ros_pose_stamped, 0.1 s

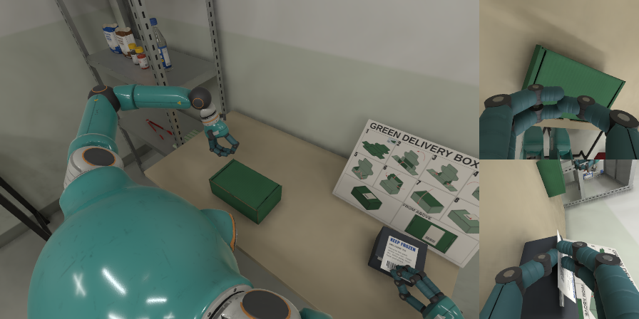R 434 -385 858, 36 93 -13, 25 4 97, 0, tips 0 -6 144, 12 5 145, -12 8 146. L 439 230 942, 11 -29 -95, 34 -89 31, 0, tips 0 7 128, 12 -3 130, -12 -3 130. Base. Camera -11 -289 1573, 50 52 -70, 66 -74 -7
right_pose: {position: {x: 0.4342, y: -0.3847, z: 0.8580}, orientation: {x: 0.217, y: 0.719, z: 0.659, w: 0.049}}
right_gripper: {position: 0.0000}
right_thumb: {thumb_x: 0.0000, thumb_y: -0.0063, thumb_z: 0.1443}
right_index: {index_x: 0.0115, index_y: 0.0051, index_z: 0.1452}
right_middle: {middle_x: -0.0115, middle_y: 0.0083, middle_z: 0.1463}
left_pose: {position: {x: 0.4386, y: 0.2304, z: 0.9420}, orientation: {x: 0.972, y: 0.178, z: 0.027, w: 0.153}}
left_gripper: {position: 0.0000}
left_thumb: {thumb_x: 0.0000, thumb_y: 0.0066, thumb_z: 0.1281}
left_index: {index_x: 0.0115, index_y: -0.0028, index_z: 0.1299}
left_middle: {middle_x: -0.0115, middle_y: -0.0029, middle_z: 0.1299}
base: {forward: 0.0000, left: 0.0000, turn_left: 0.000}

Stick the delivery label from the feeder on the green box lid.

right_pose: {position: {x: 0.4340, y: -0.3855, z: 0.8573}, orientation: {x: 0.217, y: 0.719, z: 0.658, w: 0.049}}
right_thumb: {thumb_x: 0.0000, thumb_y: 0.0073, thumb_z: 0.1376}
right_index: {index_x: 0.0115, index_y: -0.0032, index_z: 0.1413}
right_middle: {middle_x: -0.0115, middle_y: -0.0055, middle_z: 0.1405}
left_pose: {position: {x: 0.4387, y: 0.2301, z: 0.9421}, orientation: {x: 0.972, y: 0.178, z: 0.027, w: 0.153}}
left_thumb: {thumb_x: 0.0000, thumb_y: 0.0064, thumb_z: 0.1279}
left_index: {index_x: 0.0115, index_y: -0.0022, index_z: 0.1296}
left_middle: {middle_x: -0.0115, middle_y: -0.0023, middle_z: 0.1297}
